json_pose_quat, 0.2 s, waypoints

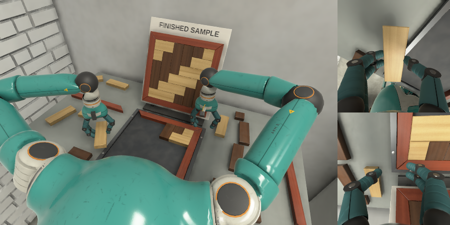R 504 -170 67, 0 -6 -100, 13 99 -6, 53, tips 0 -35 145, 12 35 147, -12 35 147. L 355 244 73, -2 0 -100, 39 -92 0, 39, tips 0 29 145, 12 -27 147, -12 -27 146. Base. Camera -137 -122 680, 74 13 -66, 20 -98 3
{"right": {"position": [0.504, -0.170, 0.067], "rotation": [0.000, 0.064, 0.997, -0.031], "gripper": 0.053, "thumb": [0.000, -0.035, 0.145], "index": [0.012, 0.035, 0.147], "middle": [-0.012, 0.035, 0.147]}, "left": {"position": [0.355, 0.244, 0.073], "rotation": [0.000, 0.980, 0.200, -0.009], "gripper": 0.039, "thumb": [0.000, 0.029, 0.145], "index": [0.012, -0.027, 0.147], "middle": [-0.012, -0.027, 0.146]}, "base": [0.000, 0.000, 0.000]}

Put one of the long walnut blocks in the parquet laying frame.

{"right": {"position": [0.520, -0.240, 0.067], "rotation": [0.003, 0.056, 0.998, -0.009]}, "left": {"position": [0.360, 0.182, 0.073], "rotation": [0.001, 0.951, 0.310, -0.009], "gripper": 0.024, "thumb": [0.000, 0.015, 0.141], "index": [0.012, -0.016, 0.144], "middle": [-0.012, -0.016, 0.143]}}
